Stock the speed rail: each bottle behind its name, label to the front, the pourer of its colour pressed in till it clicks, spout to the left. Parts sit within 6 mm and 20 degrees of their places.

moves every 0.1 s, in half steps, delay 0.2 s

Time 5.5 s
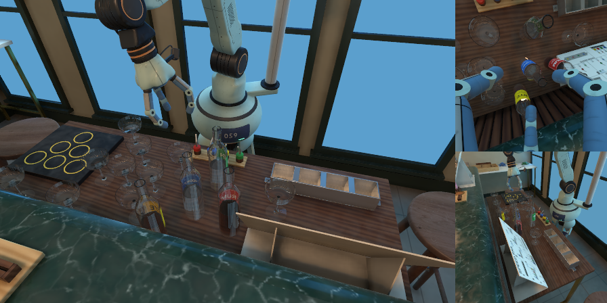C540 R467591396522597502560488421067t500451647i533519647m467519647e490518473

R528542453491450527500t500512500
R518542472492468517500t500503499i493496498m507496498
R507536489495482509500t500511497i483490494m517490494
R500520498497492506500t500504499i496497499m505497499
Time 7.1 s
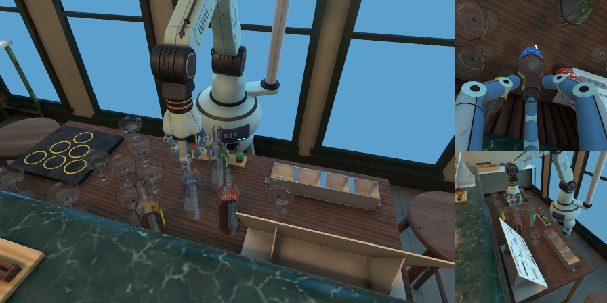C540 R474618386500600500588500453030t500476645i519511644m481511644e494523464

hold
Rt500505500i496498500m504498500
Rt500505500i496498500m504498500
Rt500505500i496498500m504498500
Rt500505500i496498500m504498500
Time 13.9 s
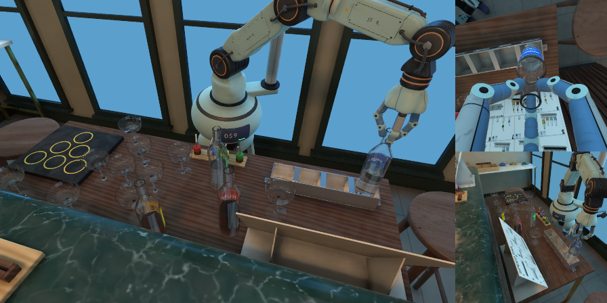C540 R610613400499600499555500416019t500483646i514509645m484509646e549541461

hold
R500498502
hold
hold
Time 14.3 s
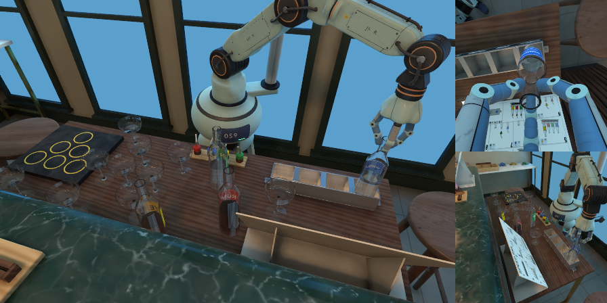C540 R610618400499600499555500416019t500483646i514509645m484509646e549541461

hold
hold
R498498500
hold
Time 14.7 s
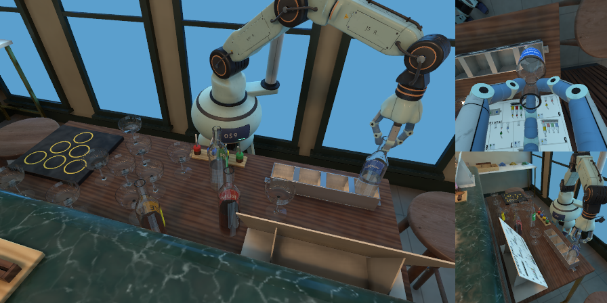C540 R610618400499600499555500416019t500483646i514509645m484509646e549541461

hold
hold
R500502500t500515493i483489490m519487488
R500504500t500499500i499500500m501500500
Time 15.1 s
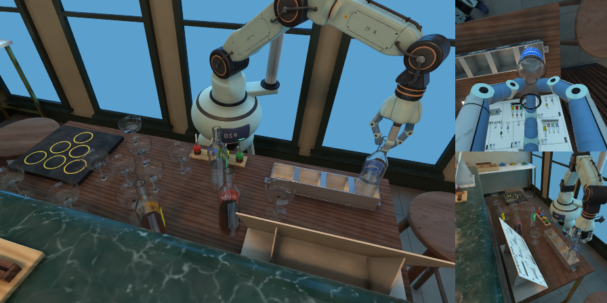C540 R610618400499600499555500416019t500483646i514509645m484509646e549541461

Rt500498500i502501500m498501500
Rt500496500i503502500m497502500
Rt500490500i509505500m492504500
Rt500489500i511506500m491505500
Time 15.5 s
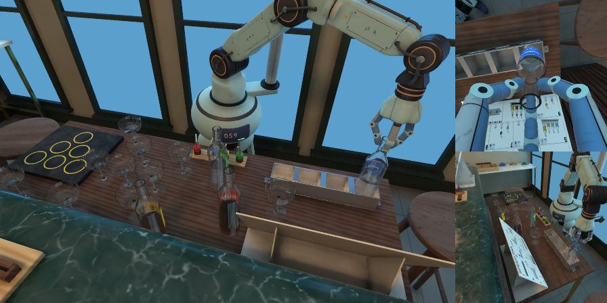C540 R610618400499600499555500416024t500480646i516510646m482511646e549541461

Rt500493500i508504501m492504500
Rm497502500
R500496500t500497500i504502500m497502500
R500480500502500498500i503501500m499501500
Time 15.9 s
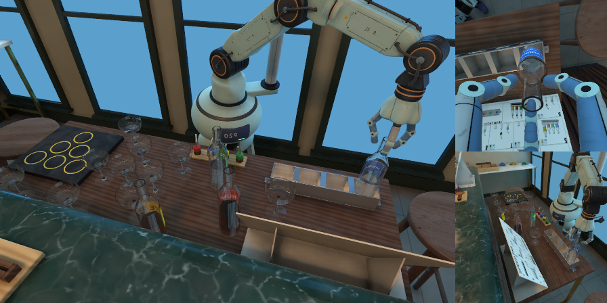C540 R610618400499600499555500416044t500470646i525515646m473515646e549541461

R498460500
R490442503502500498500
R477434505502502498500
R447436507500506500500
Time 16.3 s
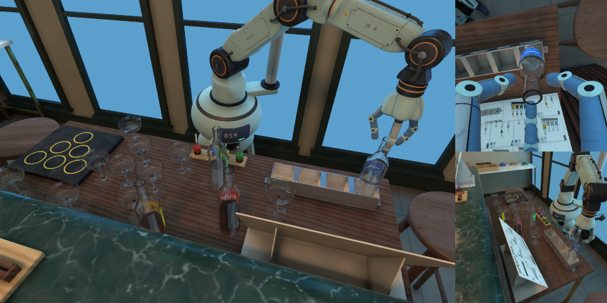C540 R610612400500600500555500416049t500467646i528516646m472516646e548540461

R416448511500510500500
R395462515500514500500
R385472518500514502500
R383482517502516502500
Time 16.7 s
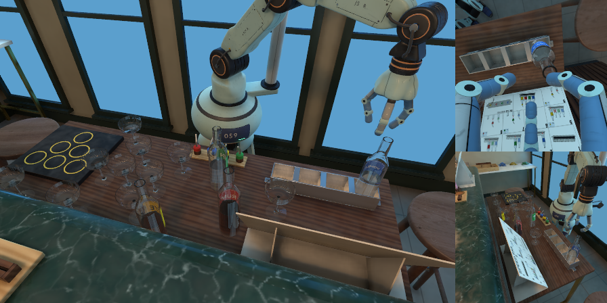C540 R596600402501600500550500413049t500467646i528516646m472516646e535527468

R381488515502518500500
R381492515502518500500
R381496515502518502500
R381500513500518502500
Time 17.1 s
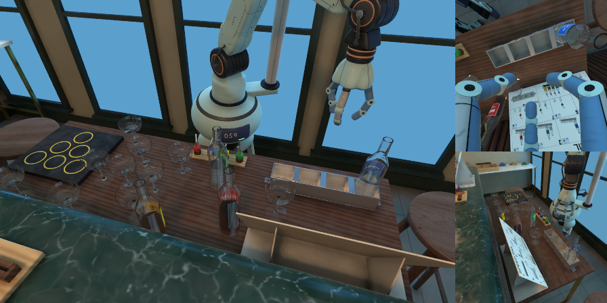C540 R570596406501600500538500408049t500467646i528516646m472516646e520517478

R379502513500520502500
R377504515502520502500
R379506515502518502500
R380510511499518504500
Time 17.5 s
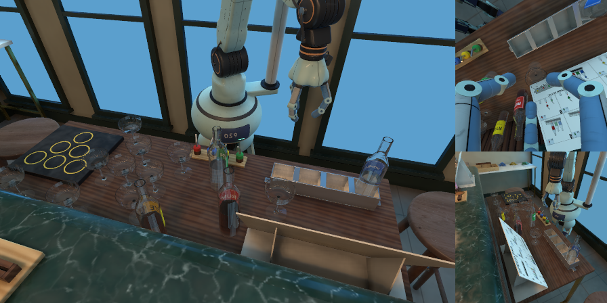C540 R544596409501600500525500403049t500467646i528516646m472516646e509512489

R382510511499518504500
R381512513502516502500
R384512511502514502500
R392512510500510502500
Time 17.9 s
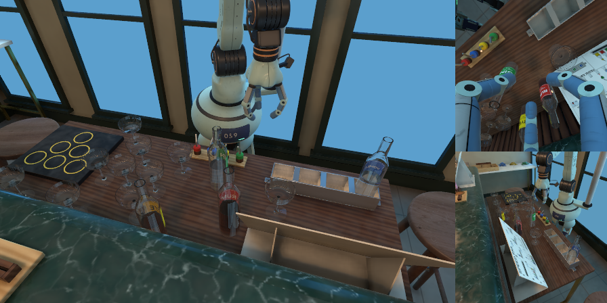C540 R517598413501600500511500401049t500467646i528516646m472516646e505510496

R406514510500508502500
R435516506502506502500
R461516503
R482510500
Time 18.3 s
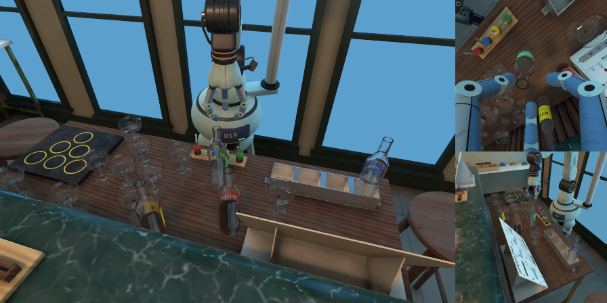C540 R495601415501600500503500400049t500467646i528516646m472516646e504510497

hold
hold
hold
hold
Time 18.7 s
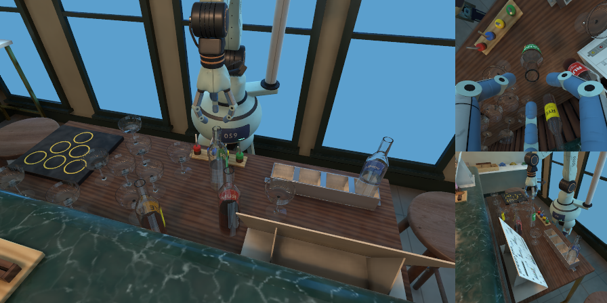C540 R492603416501600501503501400049t500467646i528516646m472516646e503510496

R502518498498500502500
R504538499t500504499i494497498m507496498
R502552500t500504500i497498500m504498500
R500560500i497498501
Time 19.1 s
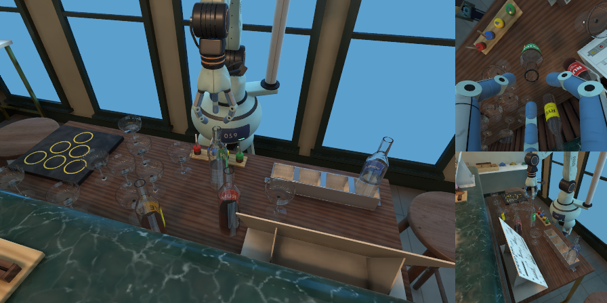C540 R492605415500600500503500400049t500467646i528516646m472516646e503510495

R500554500t500502500i496498500m503498500
R500540500t500514495i482490492m518490492
R500520500t500503499i495497498m505497498
Rt500510497i488494495m511493495
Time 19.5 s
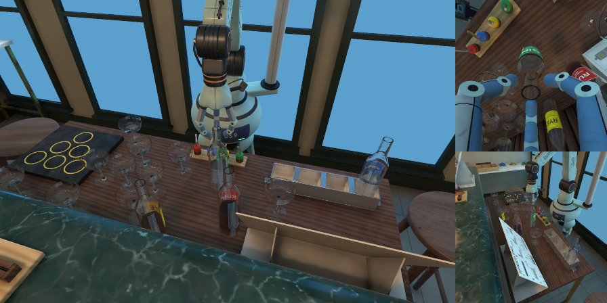C540 R492617415500600500503500400039t500472646i523513646m477514646e503511490

Rt500493503i509506504m490505504
Rt500499503i507504504m493504504
Rt500504499i493496498m507496498
Rt500519491i475485485m526486485
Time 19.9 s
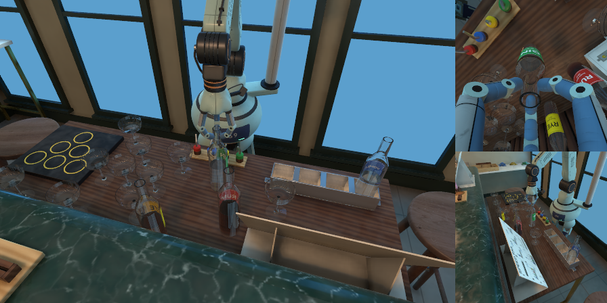C540 R492619415500600500503500400028t500477645i518511644m481511645e503511489

Rt500528483i464479473m536479473
Rt500502500i498499500m502499500
Rt500512495i485491492m514492493
Rt500522488i473485481m526485482
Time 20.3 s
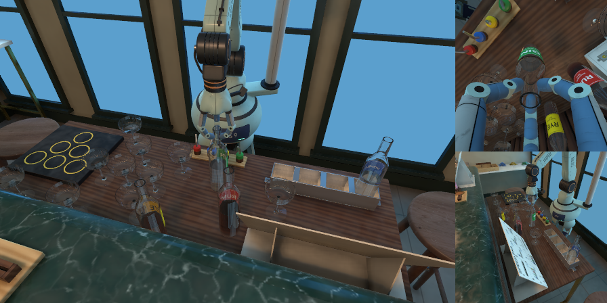C540 R492619415500600500503500400020t500481644i515509644m485508643e503511489

Rt500526485i469482476m530483476
Rm529483477
Ri471482477
hold
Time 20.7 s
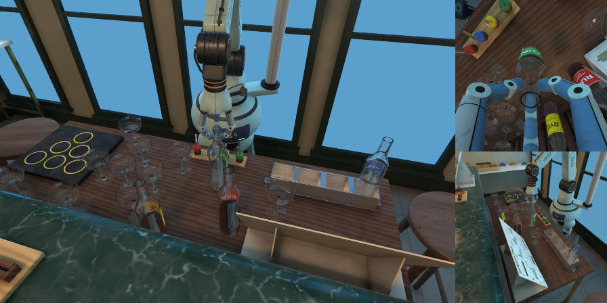C540 R492619415500600500503500400019t500481644i515509644m485508644e503511489

hold
R502482500
R506464503
R525448507500496500500
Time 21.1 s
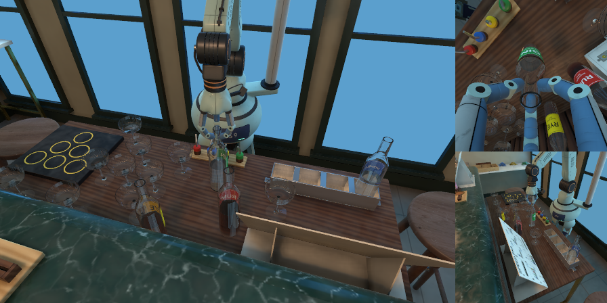C540 R492619415500600500503500400019t500481644i515509644m485508644e503511490

R549436510500490500500
R577432510500484500500
R600436509500480500500
R612442506500476500500
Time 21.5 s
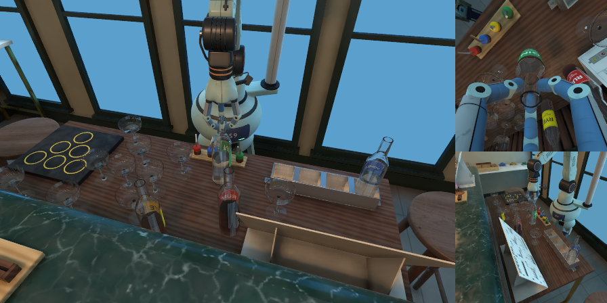C540 R500607417499600500508500400019t500481644i515509644m485508644e504509498

R617448501500474498500
R622454493502472498500
R622460489502470498500i471481477m529484478
R625466484500470498500
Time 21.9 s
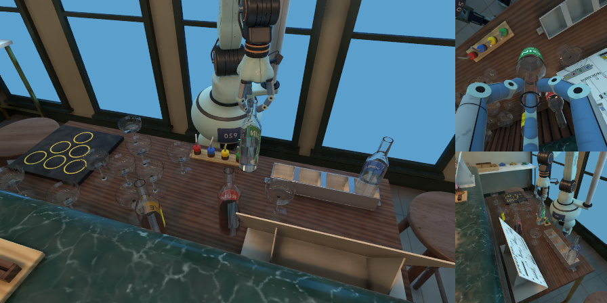C540 R524595418499600499526500403019t500481644i515509644m485508644e505509498

R625472482500470498500
R626480480500470498500
R626488478500472498500
R626498476500474498500
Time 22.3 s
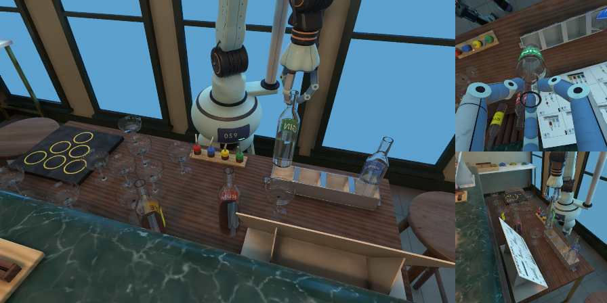C540 R551588414498600500547500412019t500481644i515509644m486508644e512512488

R622506475500476498500
R603516479500480498500
R583524484500486498500i471480476
R556530489500490498500
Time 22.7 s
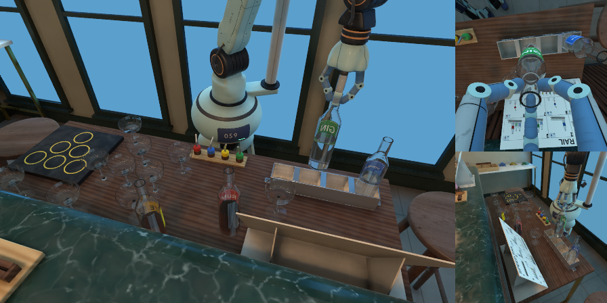C540 R578589409498600500563501422019t500481644i515509644m486508644e526520476

R537532493500494498500
R519528496498496498500
R506522499
R500516500
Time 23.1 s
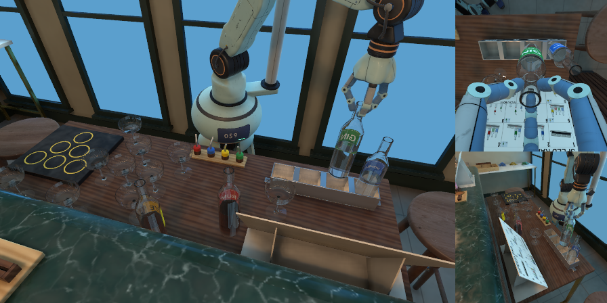C540 R589596407499600500568501427019t500481644i515509644m486508644e532524471

R498512500
R500504500
hold
hold
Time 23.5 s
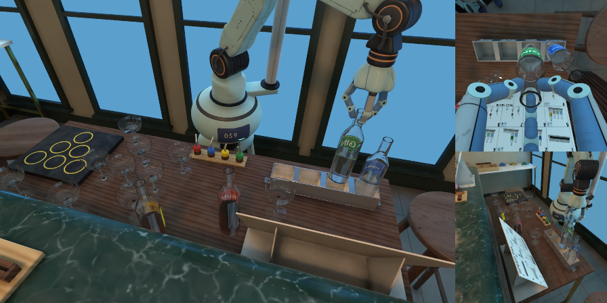C540 R590600406499600500568500427019t500481644i515509644m486508644e533525471

hold
R498508502
R496518503
R498522502
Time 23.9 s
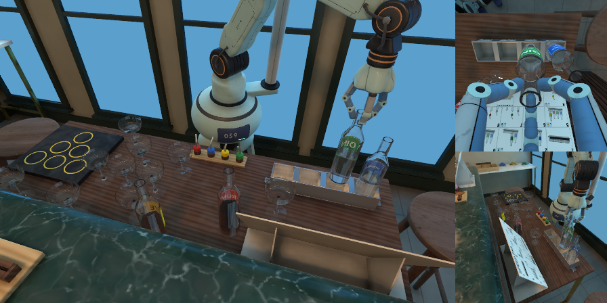C540 R590600406500600500568500427019t500481644i515509644m486508644e533524471

R500524502
R500536502
R500544500
R500540500
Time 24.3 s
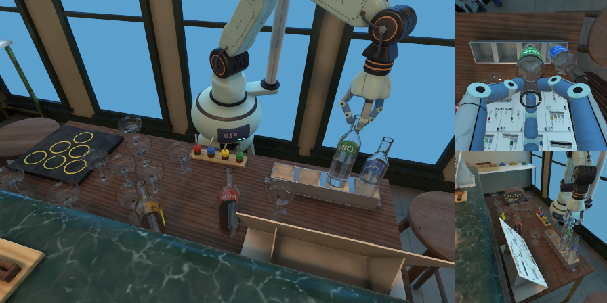C540 R589607407500600500568500427019t500481644i515509644m486508644e533525470

R500532500
R498524502i471480476m527484478
R498518500
R500508500
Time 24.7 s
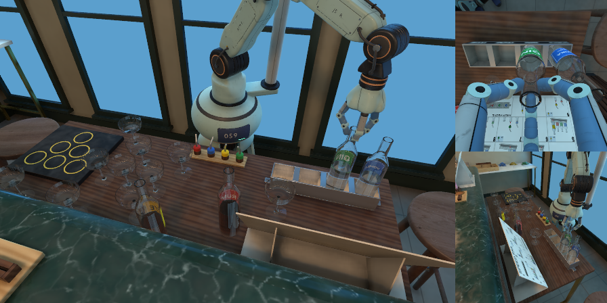C540 R589616407499600500568500427019t500481644i515509644m486508644e534526469

hold
hold
R500502502t500519490i477484484m522487486
Rt500507497i492494496m508495496
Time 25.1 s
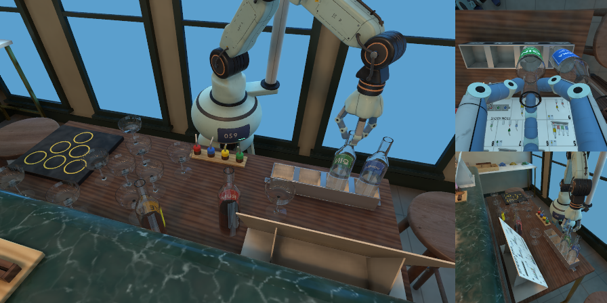C540 R589618407500600500568500427019t500481644i515508644m486508644e534527468

Rt500499500i501500500m499500500
R500502500t500497500i503501500m498501500
Rt500495500i504502500m496502500
Rt500492501i508505501m492505501
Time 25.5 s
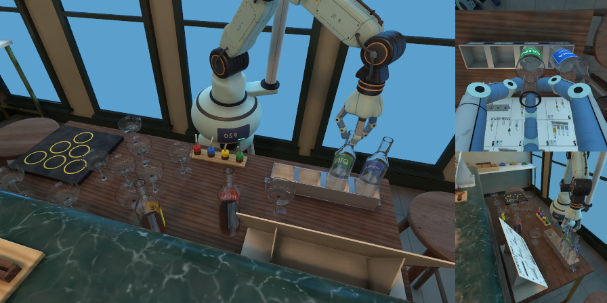C540 R589618407500600499568500427023t500479645i517509645m484509645e534527468

Ri508505502m490506502
Rm490506502
R500498500t500495501i505503501
R500480500m497502501
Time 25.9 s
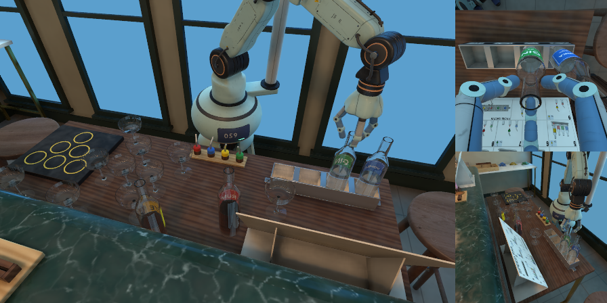C540 R589618407500600500568500427040t500471646i524514646m476513646e534527468

R498460500502500498500m499501500
R486442496502498498500
R471432488500496500500i501501500
R442434477500494500500
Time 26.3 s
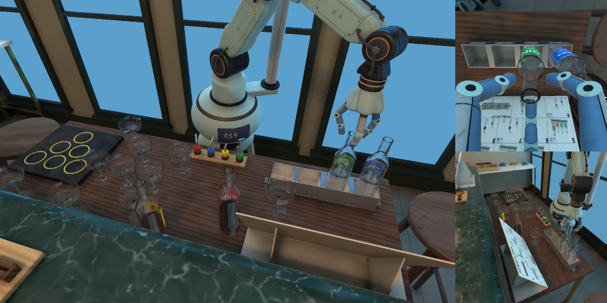C540 R589612407500600500568500427049t500468646i528516646m471516647e533525470

R416440465500492500500
R400456459500490502500
R391466456500488502500
R389478454500488502500
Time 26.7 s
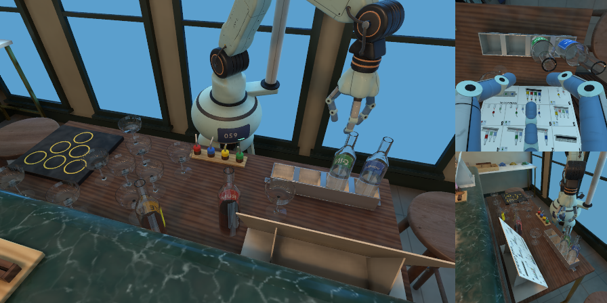C540 R574598401501600500572499431050t500467646i529517646m471517647e524521472

R389488454500488502500
R387494453500486502500
R387500453500486502500
R387506453500486502500
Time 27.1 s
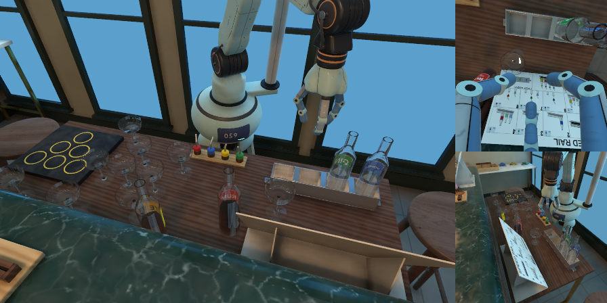C540 R550594391501600500579499438050t500467646i529517646m471517647e516520471

R389510454500488502500
R389516452500488502500
R391522454500490502500
R399524457500490502500
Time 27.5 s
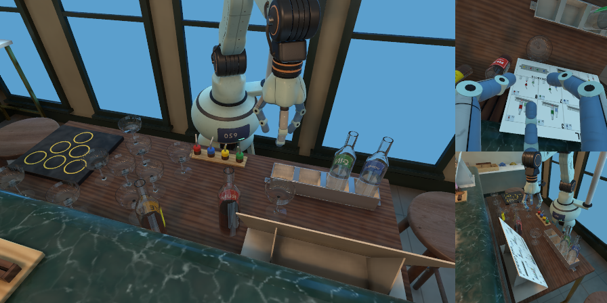C540 R525595381501600501585499447050t500467646i529517646m471517647e509522465

R414524463500492502500
R439526474
R464524485
R485512494
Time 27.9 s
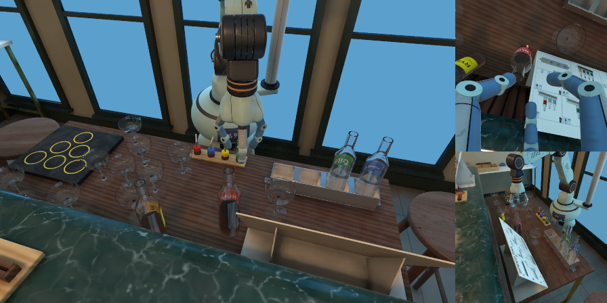C540 R504601372501600501588500452050t500467646i529517646m471517647e503527457

hold
hold
hold
R502518500498498500500t500503499i497498499m504498499
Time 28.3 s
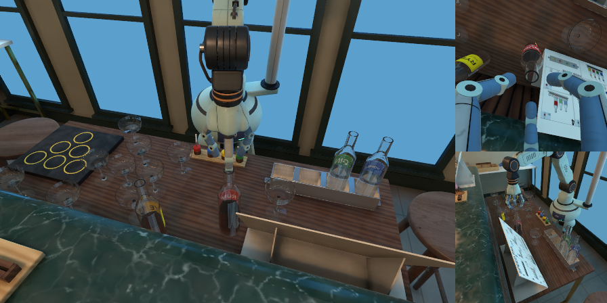C540 R501603371500600501588500452050t500467646i529517646m471517647e503528457

R504538501t500507498i491495497m510495497
R502552500t500504500i496498500m504498500
R500558500t500505499i493496498m507496498
R500552500t500514495i482490492m517490492
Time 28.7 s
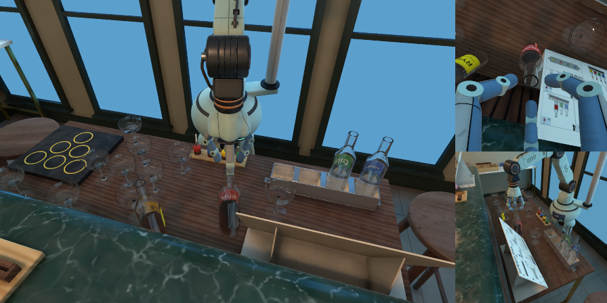C540 R501610371500600500588500453037t500472645i523513645m478513645e503528456

R500538498t500503499i496497499m504497499
R500522500t500496502i506503503m494503503
Rt500492504i510506505m490506505
Rm491505503
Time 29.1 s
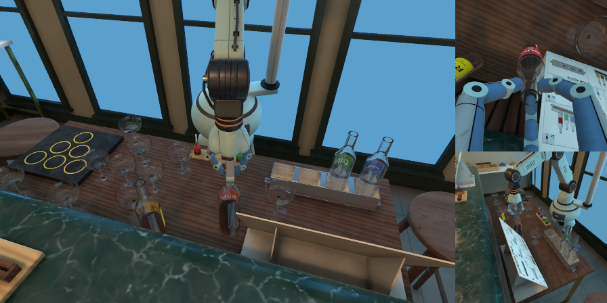C540 R501619371500600500588500453027t500476644i518510644m482510644e503530454

Rt500503501i498499501m502499501
Rt500506500
Rt500507500i495497500
Rt500506500i495497500m505497500
